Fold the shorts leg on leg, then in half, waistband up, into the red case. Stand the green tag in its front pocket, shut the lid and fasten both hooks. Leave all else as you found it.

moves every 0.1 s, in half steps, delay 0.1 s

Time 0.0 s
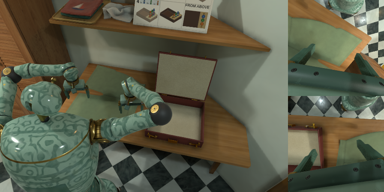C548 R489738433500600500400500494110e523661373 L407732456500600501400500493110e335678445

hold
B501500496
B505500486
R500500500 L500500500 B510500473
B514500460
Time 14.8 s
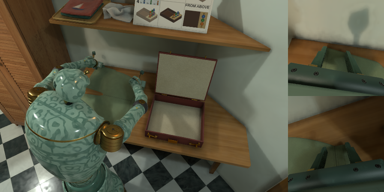C548 R502790544519571568596500472050e501732437 L411790601520571567596500472050e364728505

R500508500 L500506500
R500506500 L500506500
R499504502 L500510500
R499504502 L498510499500500500500
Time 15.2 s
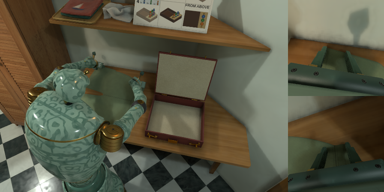C548 R502792544520571568596500472050e500733438 L412791602520571568596500472050e366729505

hold
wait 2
R502500501
hold
R500504500
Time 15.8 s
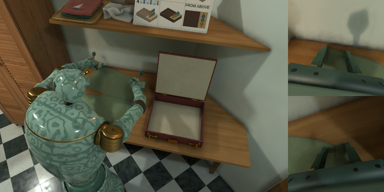C548 R502792544520571568596500472050e499733438 L412791602520570568596500472050e366729505

R500506500
R499508502
R499508502
hold
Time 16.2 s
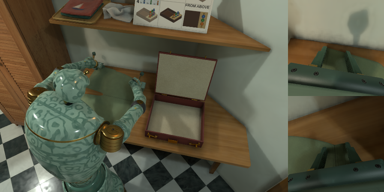C548 R502793544520571568596500472050e498734438 L412791602520570568596500472050e366729505

hold
R499508502500500500493 L501510498499500502493
R496508503500500500490 L504510497499500502490
R494508503499500502494 L504510497498500499493
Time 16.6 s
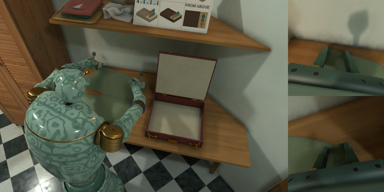C548 R502793544521570568596499472040e498734438 L412791601520570568596500472040e366729505

R492508502499500502490 L505508496498500499490
R492508502 L506508497
R492508502499500502494 L506508497499500502494
R490508501 L509508496
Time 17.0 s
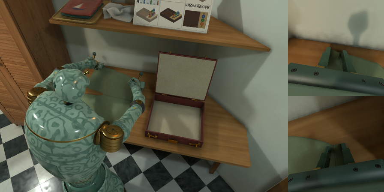C548 R501793545521570568596499472025e497734438 L413791601520570569596500472025e366729505

R490508501499498502494 L506508497497500501494
R490508501 L509508496
R492508502499500502493 L507508495497500501493
R490508501 L507508495
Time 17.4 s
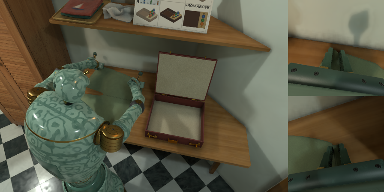C548 R499793545520570568596499472014e497734439 L414791601520570568596500472013e367729505

R491508500499500502493 L505508498500502500494
R492508502499500502493 L508506498500502500494
R492508502497500501495 L508506498497500501495
R493508501497500501495
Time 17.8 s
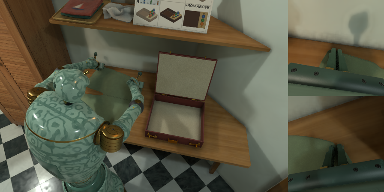C548 R498793545521570568596500472010e496734439 L415791600520570568596500472003e367729505

R496508500499500502495
hold
hold
hold
R497500498 L501496498
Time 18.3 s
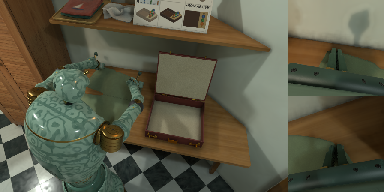C548 R498793545521570568596499472010e495734439 L416791600519571568596500472003e368729505

R495494497 L500484496
R497486496 L498472495
R498480495 L498466492
R498478495 L496464491
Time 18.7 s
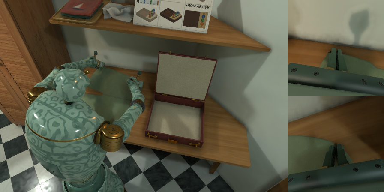C548 R497791545520571568596500472009e497733439 L416787600520571568596500472003e365727506

R498478495 L498464492
R499476493 L495460488
R496476491 L495458484
R497474489 L494454478
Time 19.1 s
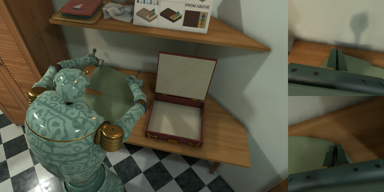C548 R497786544520571568596500472009e501732438 L415779597520571568596500472003e359723506

R497472489 L493450475
R498472487 L491448472500500500500
R498472487 L492446470
R496472486 L491448467
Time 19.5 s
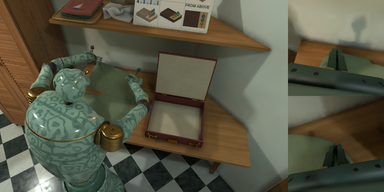C548 R496780542520571568596500472009e506730436 L413768592520571568596500472003e350719506

R496476486 L492452466
R496478486e519486495 L490456465e467474493
R496480486 L490458465
R496480486 L489460462
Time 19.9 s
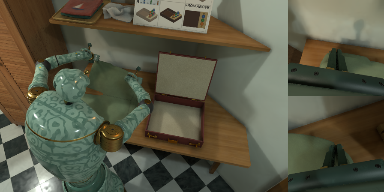C548 R495775539520571568596500472009e511727434 L411756584520570568596500472003e341712504

R497482485 L489460459
R497482485 L488460456
R497482485 L486462455
R495482484 L487464454
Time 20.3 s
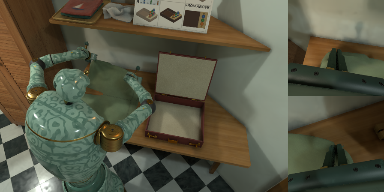C548 R495771536520571568596500472009e514726432 L408748574520570568596500472003e334709502

R494484483500498500500 L488464452
R496486482 L487466449
R497488485 L486470451
R497492489 L490482469
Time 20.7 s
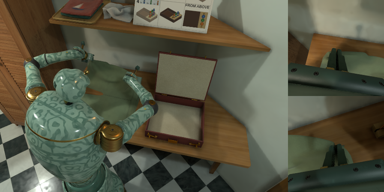C548 R494768532519571568596500472009e516725431 L406741565520570568596500472002e329707500

hold
hold
hold
L499498497
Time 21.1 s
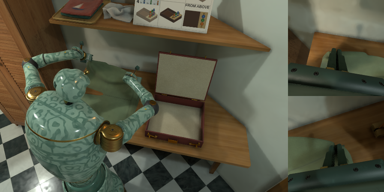C548 R494768532519571568596500472009e517725430 L405740563520571568596500472002e327706499

hold
R498498499
hold
hold
hold
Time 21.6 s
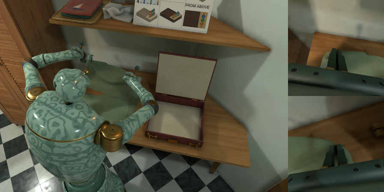C548 R493768532519571568596500472009e517725430 L405740563520571568596500472002e327706499

R500498500
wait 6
R497492489509502496500 L498490492510500499500
R496484479519502495500 L495482484519500495500
R494482474522500494500 L496480479523500492500
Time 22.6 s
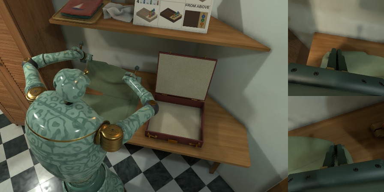C548 R493767531520569570596500472009e518725430 L405740562520569570596500472002e326706498

R493482475522500494500 L495480481522500494500
R494484478522500494500 L495482481522500494500
R495482476523500492500 L495480481522500494500
R494480474523500492500 L495480481522500494500
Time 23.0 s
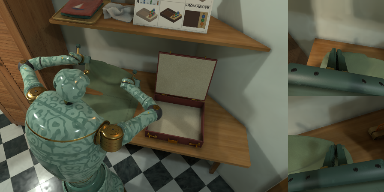C548 R492763526523556580596500472009e522729424 L404736558523555580596500472002e321707495

R493480475524500495500 L495480481522500494500
R493482475524500495500 L493480480525500493500
R495482476523502492500 L493480480525500493500
R493482475523502492500 L496478479522500494500
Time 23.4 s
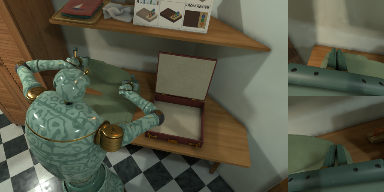C548 R490759521525540588596500472009e525734419 L403731554525540588596500472002e317709492

R494482474522500494500 L495480481522500494500
R494482474522500494500 L493480480522500494500
R493482475522500494500 L494482478522500494500
R496488486514500496500 L496488486514500496500
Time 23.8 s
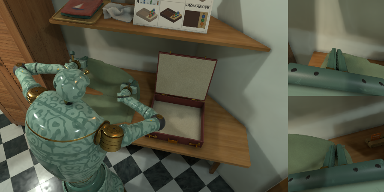C548 R489756515527524593596500472009e526739414 L401727550527524593596500472002e314710490

R498496495505500498500
hold
L500498500
hold
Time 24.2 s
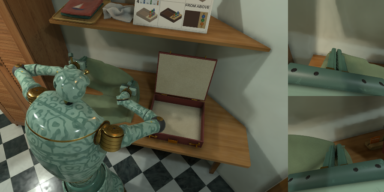C548 R488754514527517595596500472009e527740412 L401726548527518595596500472002e314711489

R502498501 L500498500
R503498502 L503500502 B499500501
R506498501500502500500 L507500504 B498500502
R509498500 L509498505502502501500 B497499503
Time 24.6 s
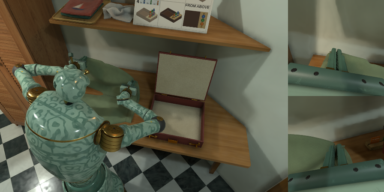C548 R488754514527517595596500472009e527740413 L401726548527518595596500472002e314711489

R511500501500502500500 L511498509 B495499504
R514498503 L516498509500502500500 B494499505
R515498506500502500500 L516498512500504500500e515494511 B493499506
R518498505500504500500 L522498515 B492499507
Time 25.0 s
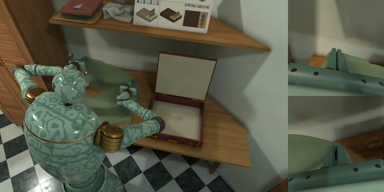C548 R489754514527517595596500472009e526739412 L401726548527517595596500472002e314711487

R520498505500504500500 L525498516500504500500 B491498508
R524498507500504500500 L527498517500504500500 B490498509
R527498509502504501500 L530498519500504500500 B489498510
R526498510500504500500 L531498522500504500500 B488498510
